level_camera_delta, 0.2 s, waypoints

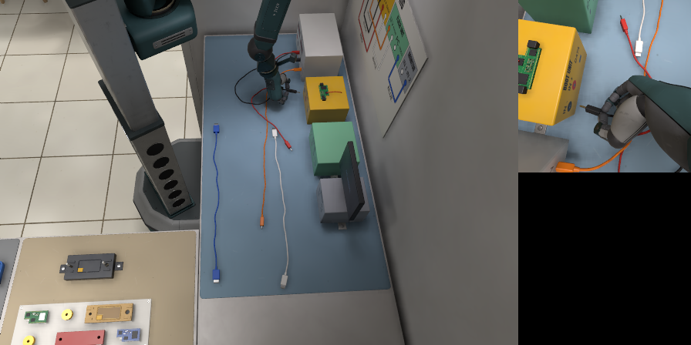R 116 1041 877, 52 67 53, -16 68 -71, 0, tips 18 37 106, 19 57 109, 7 45 63. Base. Camera 1076, 1 88 47, 100 -1 0

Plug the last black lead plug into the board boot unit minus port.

R500500499500500501500t501508496i502492495m500500500 B500500500
